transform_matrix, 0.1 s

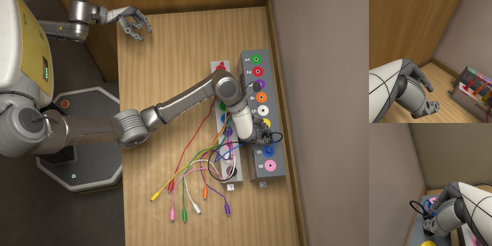R 753 -298 201, 69 -20 -70, -28 -96 0, 1, tips 17 39 135, 18 64 136, 7 49 67, -11 47 60. L 415 156 160, 54 -67 -51, -78 -63 0, 12, tips 15 -30 134, 17 -71 135, 7 -47 80, -11 -44 71. Base. Camera 443 -519 1460, 4 24 -97, 98 -18 -1
right matrix: 0.672 -0.277 0.686 0.753 -0.193 -0.961 -0.199 -0.298 0.715 0.001 -0.700 0.201; gripper: 0.001; thumb: 0.017 0.039 0.135; index: 0.018 0.064 0.136; middle: 0.007 0.049 0.067; ring: -0.011 0.047 0.060
left matrix: 0.321 -0.775 0.544 0.415 -0.390 -0.632 -0.670 0.156 0.863 0.003 -0.505 0.160; gripper: 0.012; thumb: 0.015 -0.030 0.134; index: 0.017 -0.071 0.135; middle: 0.007 -0.047 0.080; ring: -0.011 -0.044 0.071
base: 0.000 0.000 0.000

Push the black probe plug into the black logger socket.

right matrix: 0.668 -0.272 0.693 0.752 -0.185 -0.962 -0.199 -0.296 0.721 0.004 -0.693 0.193; gripper: 0.000; thumb: 0.019 0.058 0.129; index: 0.020 0.046 0.130
left thumb: 0.015 -0.031 0.134; middle: 0.007 -0.047 0.079; ring: -0.011 -0.044 0.072
